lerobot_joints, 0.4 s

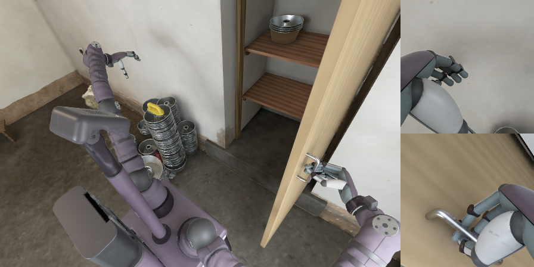R joints -71 -57 -57 91 0 71 23, 419 -395 1060, -10 98 -14, 99 10 2, 0, tips 15 42 136, 25 43 141, 3 41 140, -13 49 136, -29 54 121. L joints 56 24 6 30 36 73 -51, 495 730 1064, 44 -6 -90, -90 -8 -44, 114, tips 15 24 137, 21 -109 141, 4 -109 140, -13 -110 136, -28 -111 118. Torso joints 298. Camera -75 -432 1710, 45 51 -73, 65 -75 -11
{"right_j1.pos": -71.3, "right_j2.pos": -56.6, "right_j3.pos": -57.3, "right_j4.pos": 91.5, "right_j5.pos": 0.4, "right_j6.pos": 71.0, "right_j7.pos": 22.7, "right_grip.pos": 0, "right_thumb_x.pos": 14.6, "right_thumb_y.pos": 42.1, "right_thumb_z.pos": 136.0, "right_index_x.pos": 24.7, "right_index_y.pos": 43.1, "right_index_z.pos": 141.0, "right_middle_x.pos": 3.1, "right_middle_y.pos": 40.6, "right_middle_z.pos": 139.6, "right_ring_x.pos": -12.7, "right_ring_y.pos": 49.2, "right_ring_z.pos": 135.8, "right_little_x.pos": -28.7, "right_little_y.pos": 53.5, "right_little_z.pos": 120.8, "left_j1.pos": 56.0, "left_j2.pos": 23.7, "left_j3.pos": 6.2, "left_j4.pos": 30.5, "left_j5.pos": 36.4, "left_j6.pos": 72.7, "left_j7.pos": -51.4, "left_grip.pos": 100, "left_thumb_x.pos": 15.1, "left_thumb_y.pos": 24.4, "left_thumb_z.pos": 137.4, "left_index_x.pos": 21.0, "left_index_y.pos": -109.3, "left_index_z.pos": 140.6, "left_middle_x.pos": 4.0, "left_middle_y.pos": -109.3, "left_middle_z.pos": 140.5, "left_ring_x.pos": -12.5, "left_ring_y.pos": -110.0, "left_ring_z.pos": 135.9, "left_little_x.pos": -28.1, "left_little_y.pos": -111.1, "left_little_z.pos": 118.1, "t1.pos": 298.1}

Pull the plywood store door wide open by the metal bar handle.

{"right_j1.pos": -71.0, "right_j2.pos": -56.4, "right_j3.pos": -57.3, "right_j4.pos": 91.5, "right_j5.pos": 0.7, "right_j6.pos": 70.8, "right_j7.pos": 22.9, "right_grip.pos": 26, "right_thumb_x.pos": 12.8, "right_thumb_y.pos": 12.4, "right_thumb_z.pos": 138.4, "right_index_x.pos": 24.0, "right_index_y.pos": 68.1, "right_index_z.pos": 141.9, "right_middle_x.pos": 0.5, "right_middle_y.pos": 66.6, "right_middle_z.pos": 141.6, "right_ring_x.pos": -13.6, "right_ring_y.pos": 76.5, "right_ring_z.pos": 135.8, "right_little_x.pos": -28.7, "right_little_y.pos": 76.6, "right_little_z.pos": 120.8, "left_j1.pos": 56.0, "left_j2.pos": 23.6, "left_j3.pos": 6.2, "left_j4.pos": 30.5, "left_j5.pos": 36.4, "left_j6.pos": 72.7, "left_j7.pos": -51.4, "left_grip.pos": 100, "left_thumb_x.pos": 15.0, "left_thumb_y.pos": 24.4, "left_thumb_z.pos": 137.4, "left_index_x.pos": 21.1, "left_index_y.pos": -109.3, "left_index_z.pos": 140.6, "left_middle_x.pos": 4.0, "left_middle_y.pos": -109.3, "left_middle_z.pos": 140.5, "left_ring_x.pos": -12.6, "left_ring_y.pos": -110.0, "left_ring_z.pos": 135.9, "left_little_x.pos": -28.0, "left_little_y.pos": -111.1, "left_little_z.pos": 118.1, "t1.pos": 298.1}
